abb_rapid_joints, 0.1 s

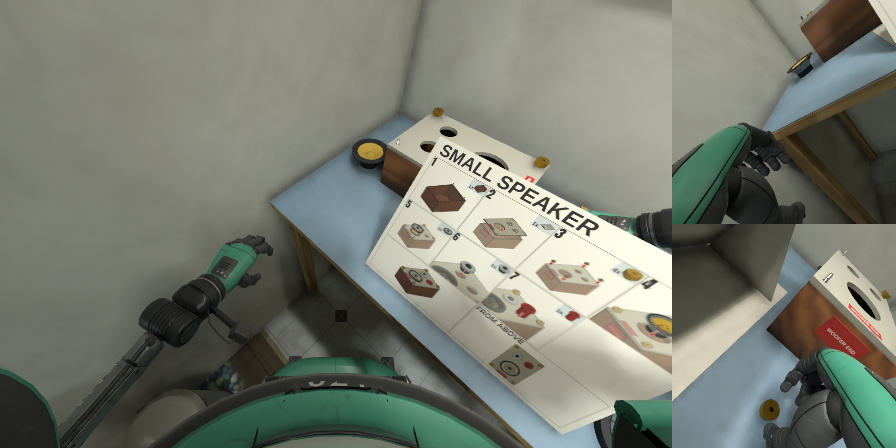R joints 93 99 -114 96 128 -46 -77, 367 -475 42, -1 -1 -100, 64 77 -1, 24, tips 16 19 124, 15 74 126, 6 43 74, -10 40 66, -21 40 59. L joints -32 33 -7 128 14 -22 7, 369 166 -6, 39 -15 -91, -84 35 -41, 46, tips 15 -17 124, 21 -77 125, 4 -77 125, -13 -77 121, -27 -79 109. Torso joints 263. Base. Head 0 50. Camera 122 -10 527, 56 1 -83, 0 -100 -1
T_ROB_R: MoveAbsJ [92.6,98.6,-114.0,95.7,127.7,-46.2,-76.7], vmax, fine, tool0;
T_ROB_R: g_MoveTo 24.3;
T_ROB_R: Set_thumb [15.5,19.5,124.1];
T_ROB_R: Set_index [15.2,74.4,125.6];
T_ROB_R: Set_middle [6.3,43.1,74.2];
T_ROB_R: Set_ring [-9.6,40.1,65.7];
T_ROB_R: Set_little [-21.2,39.6,59.0];
T_ROB_L: MoveAbsJ [-31.6,33.1,-7.1,127.9,14.4,-22.1,7.1], vmax, fine, tool0;
T_ROB_L: g_MoveTo 45.5;
T_ROB_L: Set_thumb [15.2,-16.8,124.2];
T_ROB_L: Set_index [21.1,-77.3,124.9];
T_ROB_L: Set_middle [3.9,-77.2,125.5];
T_ROB_L: Set_ring [-12.6,-77.2,121.5];
T_ROB_L: Set_little [-27.3,-79.3,109.4];
Set_torso [262.9];
Set_base [0.0,0.0,0.0];
Set_head [-0.1,50.0];

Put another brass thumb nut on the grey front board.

T_ROB_R: MoveAbsJ [92.2,98.0,-114.7,95.2,128.6,-45.3,-77.6], vmax, fine, tool0;
T_ROB_R: g_MoveTo 24.1;
T_ROB_R: Set_thumb [15.4,19.6,124.1];
T_ROB_R: Set_index [15.2,74.2,125.6];
T_ROB_R: Set_middle [6.3,43.2,74.3];
T_ROB_R: Set_ring [-9.7,40.1,65.4];
T_ROB_R: Set_little [-21.8,39.6,58.4];
T_ROB_L: g_MoveTo 45.8;
T_ROB_L: Set_thumb [15.2,-16.6,124.2];
T_ROB_L: Set_index [21.2,-78.0,125.7];
T_ROB_L: Set_middle [4.4,-77.6,125.4];
T_ROB_L: Set_ring [-12.6,-77.3,121.4];
T_ROB_L: Set_little [-27.8,-79.0,109.0];
